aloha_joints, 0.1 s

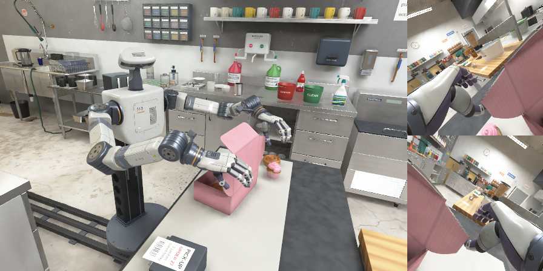R joints 78 30 -44 56 75 -49 -12, 816 -211 1065, 42 33 -85, 79 34 52, 58, tips 15 10 125, 21 83 125, 4 83 125, -12 84 121, -28 86 109. L joints 78 34 -56 79 48 -49 32, 776 159 1066, 48 -24 -85, -84 16 -52, 59, tips 15 -10 124, 21 -84 125, 4 -83 125, -13 -84 122, -27 -86 109. Torso joints 601. Camera 1129 -775 1484, -57 72 -39, 77 63 3
[1.358, 0.601, -0.979, 1.382, 0.844, -0.862, 0.565, 0.61, 0.015, -0.010, 0.124, 0.021, -0.084, 0.125, 0.004, -0.083, 0.125, -0.013, -0.084, 0.122, -0.027, -0.086, 0.109, 1.358, 0.516, -0.770, 0.979, 1.317, -0.849, -0.201, 0.61, 0.015, 0.010, 0.125, 0.021, 0.083, 0.125, 0.004, 0.083, 0.125, -0.012, 0.084, 0.121, -0.028, 0.086, 0.109, 0.601]

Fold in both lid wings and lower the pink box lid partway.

[1.337, 0.617, -0.977, 1.476, 0.792, -0.903, 0.641, 0.61, 0.015, -0.010, 0.124, 0.020, -0.084, 0.125, 0.005, -0.083, 0.125, -0.013, -0.084, 0.122, -0.028, -0.086, 0.109, 1.326, 0.580, -0.810, 1.126, 1.288, -0.836, -0.080, 0.60, 0.015, 0.010, 0.125, 0.020, 0.083, 0.125, 0.004, 0.083, 0.125, -0.012, 0.084, 0.121, -0.028, 0.086, 0.109, 0.601]
